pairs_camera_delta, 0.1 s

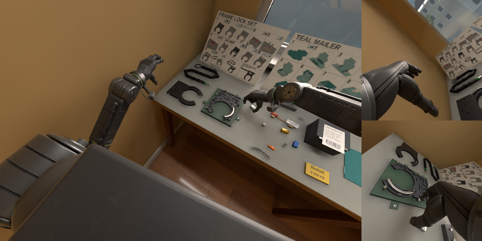R 335 -69 640, 1 51 86, -52 -73 45, 32, tips 12 9 104, 12 70 105, 5 37 63, -8 34 55, -18 33 50. L -96 -210 569, 29 -16 94, -28 93 24, 81, tips 13 10 103, 18 -89 104, 3 -90 105, -11 -90 102, -24 -88 86. Base. Camera 1364, 0 -54 -84

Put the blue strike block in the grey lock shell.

R: position x=+35 y=+25 z=-15 rotation rx=+0.5 ry=+7.1 rz=+8.5 grip=-8 thumb thumb_x=+0 thumb_y=+4 thumb_z=+0 index index_x=+1 index_y=-3 index_z=+0 middle middle_x=+0 middle_y=+0 middle_z=-2 ring ring_x=+0 ring_y=+0 ring_z=+0 little little_x=+0 little_y=+0 little_z=-1 | L: position x=+0 y=+0 z=+0 thumb thumb_x=+0 thumb_y=+0 thumb_z=+0 | base forward=+0 left=+0 turn_left=+0.0
